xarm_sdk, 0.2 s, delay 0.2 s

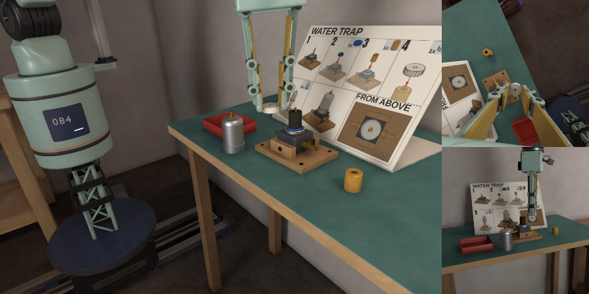R 813 358 163, -1 1 -100, -54 -84 -1, 34. Camera 1244 -16 330, -78 45 -43, 53 84 -9
arm.set_servo_cartesian([813.4, 357.7, 163.4, -179.7, 0.6, -32.7])
arm.set_gripper_position(166)

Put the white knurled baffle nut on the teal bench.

arm.set_servo_cartesian([816.2, 336.0, 73.8, -179.9, 0.1, -69.2])
arm.set_gripper_position(2)
